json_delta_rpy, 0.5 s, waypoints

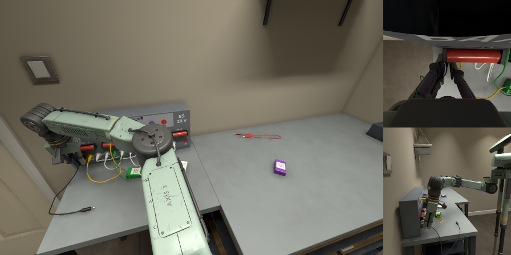R 580 593 57, 23 14 -96, 53 -85 0, 10. Base. Camera 242 24 518, 82 23 -53, 27 -96 0

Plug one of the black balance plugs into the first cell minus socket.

{"arm": {"position": {"x": 6.8, "y": 3.8, "z": -1.4}, "rotation": {"roll": 7.0, "pitch": -11.0, "yaw": -0.7}, "grip": 0.00}, "base": {"forward": 0.1, "left": 0.7, "turn_left": 0.0}}
